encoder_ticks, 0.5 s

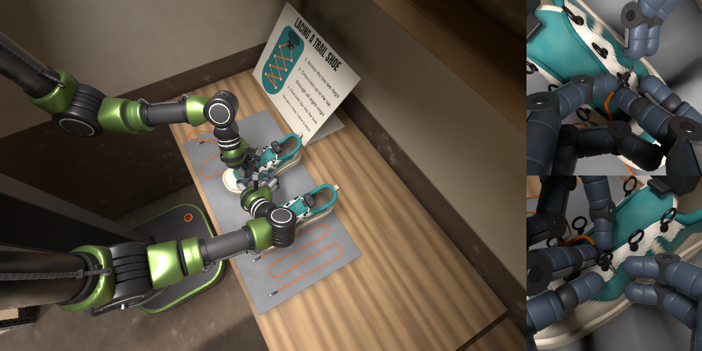R joints 8 2 77 59 -103 -5, 499 -76 90, 47 73 -49, 87 -48 12, 14, tips 0 -16 129, 12 15 131, -12 15 130. L joints -27 6 92 33 -90 65, 490 -47 104, 38 -11 -92, -69 -69 -21, 0, tips 0 7 145, 12 -6 145, -12 21 97. Torso joints 743. Base. Camera 356 -367 800, 19 36 -91, 88 -47 0
2139,2068,2927,2715,876,1988,14,0,-16,129,12,15,131,-12,15,130,1736,2114,3092,2419,1022,2790,0,0,7,145,12,-6,145,-12,21,97,743,0,0,2048

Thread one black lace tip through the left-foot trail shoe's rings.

2125,2071,2919,2715,893,1993,13,0,-14,129,12,13,130,-12,13,130,1736,2114,3092,2419,1022,2790,0,0,3,144,12,-1,143,-12,21,97,743,0,0,2048
